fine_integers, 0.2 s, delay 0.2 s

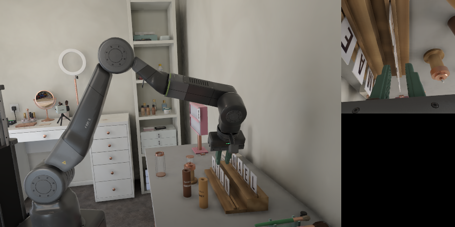R 599 180 124, -10 44 -89, -98 -22 0, 22. Base. Camera 552 -657 457, -15 97 -19, 99 14 -5
59900,18050,12354,-21922,17527,5234,2169,0,0,0

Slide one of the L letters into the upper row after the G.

60560,16990,10477,-21855,17594,5102,2168,-8,-17,-1
